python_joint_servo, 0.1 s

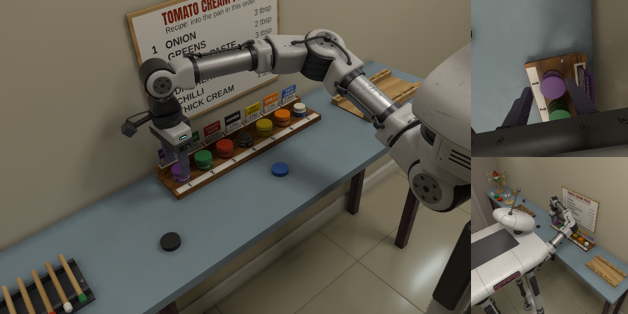R joints 7 112 -89 83 112 -93 165, 692 333 789, 0 0 -100, 100 3 0, 55. Torso joints 364. Base. Camera 16 618 1379, 65 -43 -63, -61 -79 -8
arm.servo_j([0.128, 1.953, -1.560, 1.448, 1.950, -1.628, 2.877])
arm.gripper.move(0.055)
torso.move(0.364)
base.move(0.000, 0.000, 0.000)

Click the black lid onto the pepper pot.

arm.servo_j([0.079, 1.969, -1.546, 1.479, 1.967, -1.631, 2.856])
arm.gripper.move(0.058)
